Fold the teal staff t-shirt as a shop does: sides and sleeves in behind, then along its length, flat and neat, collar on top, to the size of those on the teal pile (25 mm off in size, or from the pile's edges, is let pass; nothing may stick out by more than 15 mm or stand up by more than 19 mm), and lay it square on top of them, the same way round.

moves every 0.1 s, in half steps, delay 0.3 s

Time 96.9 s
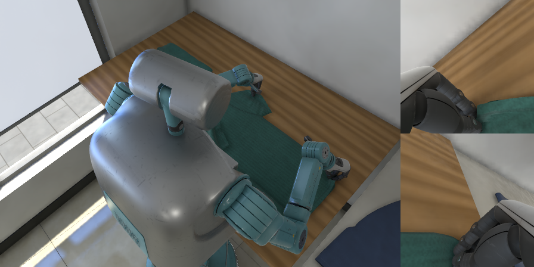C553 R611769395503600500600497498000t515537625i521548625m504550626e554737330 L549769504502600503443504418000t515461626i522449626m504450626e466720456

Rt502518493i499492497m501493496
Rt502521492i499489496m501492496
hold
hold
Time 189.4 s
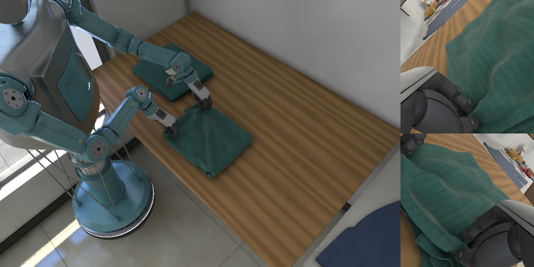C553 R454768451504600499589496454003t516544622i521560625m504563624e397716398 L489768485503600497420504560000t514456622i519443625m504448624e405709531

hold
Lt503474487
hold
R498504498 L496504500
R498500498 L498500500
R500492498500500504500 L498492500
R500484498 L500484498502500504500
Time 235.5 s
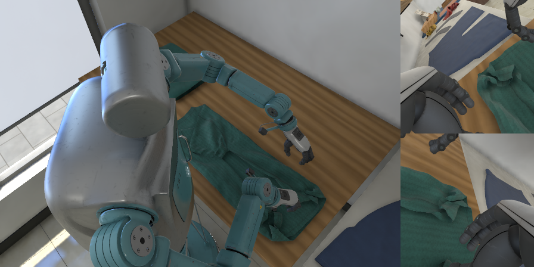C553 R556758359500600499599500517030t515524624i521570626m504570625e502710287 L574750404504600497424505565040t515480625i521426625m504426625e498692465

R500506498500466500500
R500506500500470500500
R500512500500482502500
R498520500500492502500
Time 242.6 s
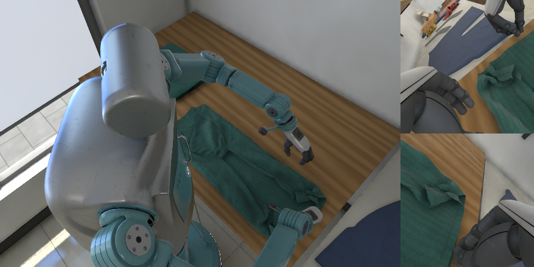C553 R574763346500600500587500550000t514540625i521549625m504550625e509701277 L574750404504600497424505565040t515480625i521426625m504426625e498692465

Ri501502500
hold
Rt501503498
Rt500502499m500501500
Rt500503499
Rt501505499i500501500m500500499
hold
Rt501504499
Ri500502500
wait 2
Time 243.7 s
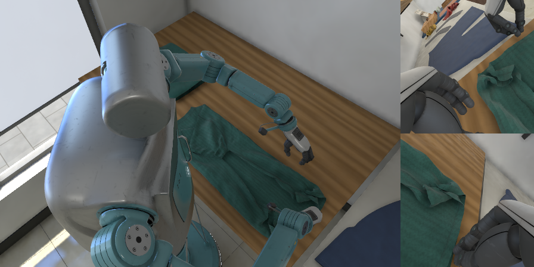C553 R574763346500600500587500550000t514540624i522549625m504550625e509701277 L574750404504600497424505565040t515480625i521426625m504426625e498692465

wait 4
Ri501502500
hold
Rt500503498
hold
Ri500502500
Rt501504499m500499500
R496494500 L488502503500492500500t500506500i500494500m500494500
R490486503i500502500 L469504507500482500500t500512500i500489500m500489500
R484480504 L455506508500476500500t500517500i500484500m500484500
R484478504 L451506509500474502500t500518500i500482500m500482500
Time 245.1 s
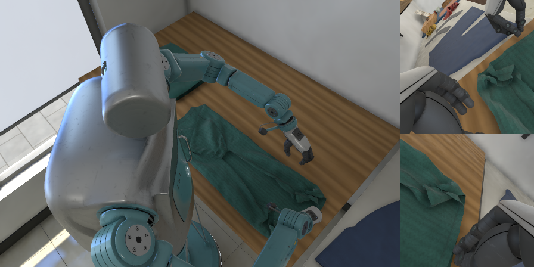C553 R573763346500600500587500550000t514540624i522549625m504550625e509701276 L574750404504600497423505563041t515481625i521425625m504425625e497692465

R484478504 L453506511500474502500t500519499i500482500m500482500
R484478504 L453506511500474502500t500515499i500489500m500486500
R484478504 L453506511500474500500i500494500
R484478504 L451508509500472500500i500497500
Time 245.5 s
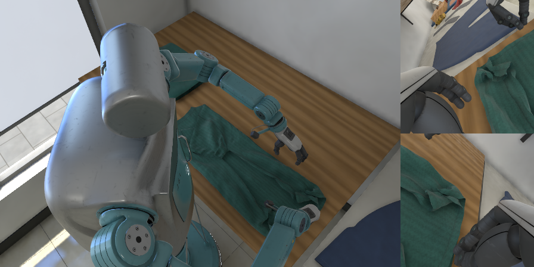C553 R571759346500600500587500550000t514540624i521549625m504550625e508701274 L565751406504600498414504550077t515499625i521407625m504407626e489694469

R481484508 L453508511500472502500
R475492512i501502500e498500498 L453506511500474502500m500499500
R471500517i501502500e496504500 L453506511500474502500
R471502517e494506503 L453506509500474502500
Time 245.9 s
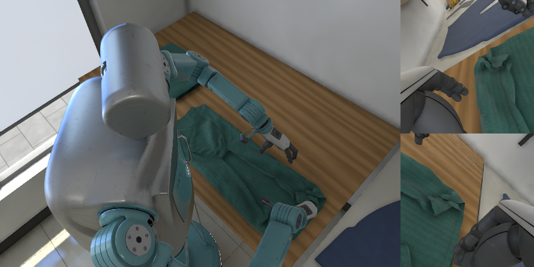C553 R567754347500600500587500550000t514540624i521549625m504550625e508701273 L555753408504600498406504533096t515511623i521397625m504396626e481697471

R470502517i500502500 L453508509500474502500
R471500517i500502500 L453506511500474500500
R471502515i500502500 L453506511502472500500
R471502517 L453506511502472502500
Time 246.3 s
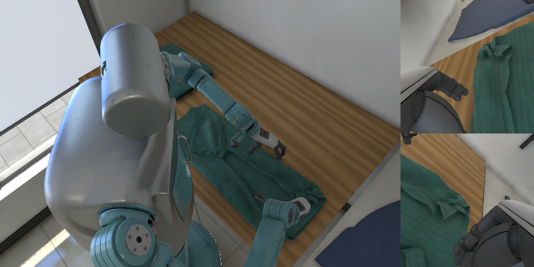C553 R561754351500600500587500550000t514540624i522549625m504550625e507702273 L544754411503600499401503512096t515511623i521398625m504396626e473699472

R470502517 L453506509500474502500
R471500517 L453506511500474502500
R471502517 L453506511500474502500
R469502515 L453508509502474502500e471510495
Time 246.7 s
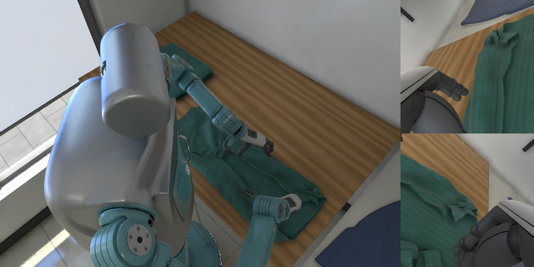C553 R556754354500600500587500550000t514540624i522549625m504550625e505704274 L536755413503600500400503494096t515511623i521398625m504396626e466702471

R469502515 L460512506502476500500e477512490
R471500517 L472516499500478500500
R471502517 L479520494500480500500
R471502517 L481520492500482502500
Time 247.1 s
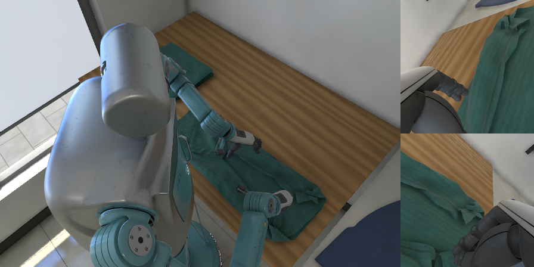C553 R549754357500600500587500550000t514540624i522549625m504550625e503706276 L526756415502600500403502476096t515511623i521398625m504396626e460704470

R471502517 L481520492500482500500
R471502517t500504498i501502500 L481520494500480500500
R477506512 L485522495500484500500
R487510507 L494520499
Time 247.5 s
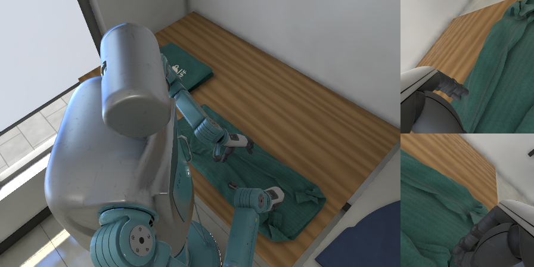C553 R543755361500600500587500550000t514540624i522549625m504550625e501709278 L521760414502600500407502462096t515511623i521398625m504396626e456708465

R494514503 L500522500
R496516502 L500522500
R498516504 L500520500
R498516504 L500520500
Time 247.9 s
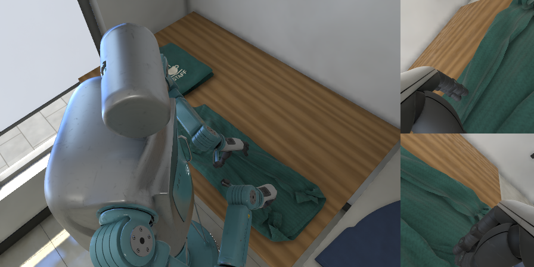C553 R539756363500600500587500550000t513540623i522548625m504550625e499710279 L519764413502600501411502454096t515511623i521398625m504396626e454711462

R498512502 L500516500
R498506500
Li500498499
Lt500499500
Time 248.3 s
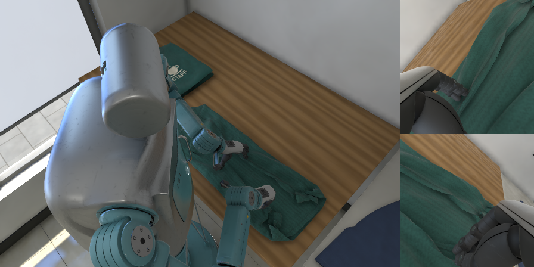C553 R539760363500600500587500550000t513540623i522548625m504550625e498711280 L519769413502600501411502454096t515511623i521398625m504396626e454711461

Ri500502500 Li500497499
hold
Ri500502500 Lt500498501i500495499
Rt501504499
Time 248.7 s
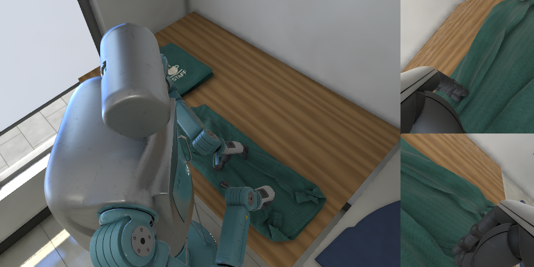C553 R539760363500600500587500550000t513540623i522548625m504550625e498711280 L519769413502600501411502454096t515511623i521398626m504396626e454711461

hold
Li500501500m500500499
R502504500 L500504500
R504514498
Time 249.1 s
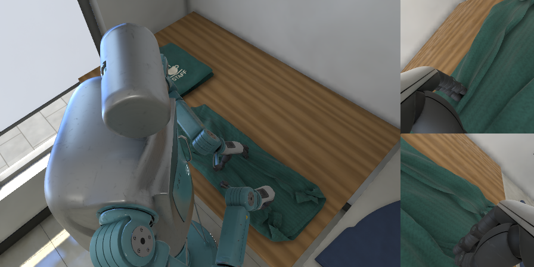C553 R539760363500600500587500550000t513540623i522548625m504550625e498711280 L519769413502600501411502454096t515511624i521394624m504395625e454711461

R504524496e500498496 L500506500t501498500
R505528493
R509524491 Lm499500501
R515514487 L500504500i500501501
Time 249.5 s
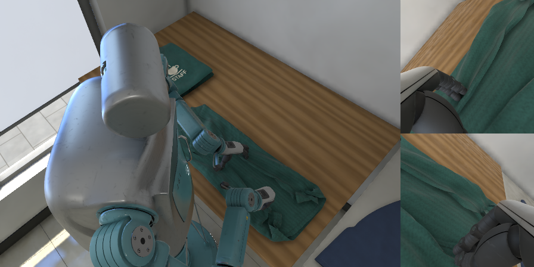C553 R539763363500600500587500550000t513540624i522548625m504550625e498711280 L519769413502600500411502454096t515511623i521395624m504395624e454711461

R520506480t501505499i500499500m500495500
R524502478t502510497i499496498m500494499 Lt501497501
R524502476t502514496i499494497m500493498
R524500478i499493497 Lt501496500
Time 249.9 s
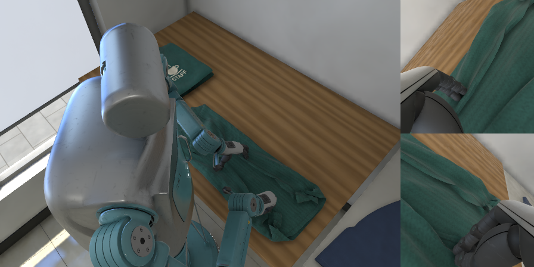C553 R542766360500600500587500550000t513540624i522548625m504549625e498711278 L519769413502600501411502455096t515511623i521395625m504395625e454711461

R524500478 Lt501495500i501501500m500500501
R524502478t502512496 Lt501495501
R524502476i498492497
R524502476t502512496 Lt501497501m501500500
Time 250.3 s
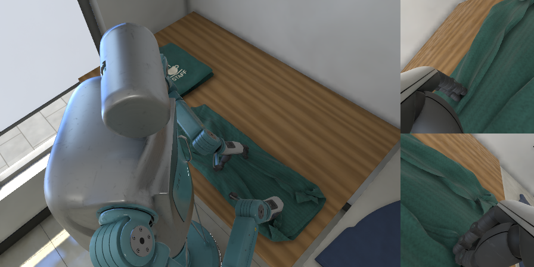C553 R547766355500600500587500550000t514543624i523549625m503547626e499709275 L519769413502600501411502455096t515508623i521396625m504396626e454711461

R524502478i497492497
R524502480
R522502480 Li500501500
R522500478 Li499502500
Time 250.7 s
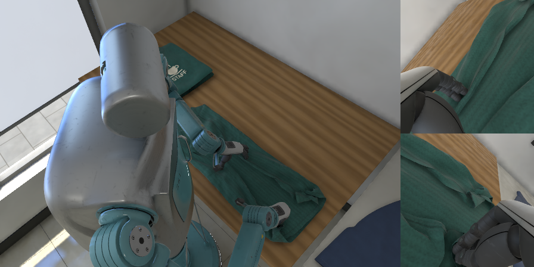C553 R552766350500600500587500550000t514543624i522549625m503547626e500707272 L519769413502600501411502455096t516508623i522396625m504396626e454711461

R522500478i499491497 Li499503501
R522502480 Li499504501
R522502480 Li500505502
R522502480 Li500505501
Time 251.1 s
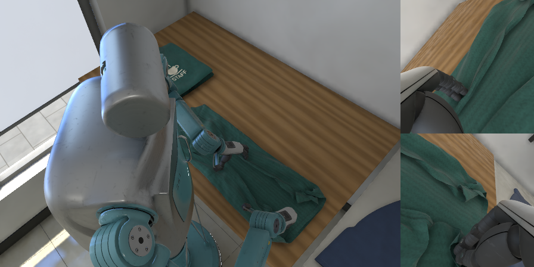C553 R556766346500600500587500550000t513543624i521549625m503546625e501705270 L519769413502600501411502454096t516508623i521398625m504396625e454711461

R524502480 Li500505501
R524500480 Li500505501
R522500480e511486489 Li500504501
R522500480 Li500505501
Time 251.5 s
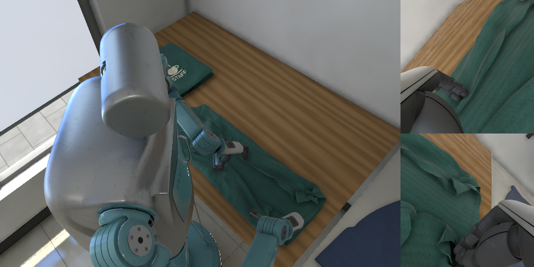C553 R561767341500600500587500550000t513543624i520549625m503546625e502704269 L519769413502600501411502454095t516508623i521402626m504396625e454711461

R522502480 Lt500498500m500500499
R522502480 Li500505501
R522502480
R522500480t502503500i500499500m501503500 Li500505501
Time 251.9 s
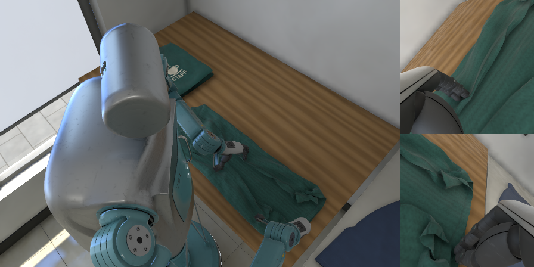C553 R565767337500600500587500550000t513543624i520549625m503546625e504701267 L519769413502600501411502454093t516507623i521403626m504396625e454712461

R518496482
R511482491t502502500i501499500m501503500 Lm499499501
R502468500
R498460504t501500499i500498499 Li500505501
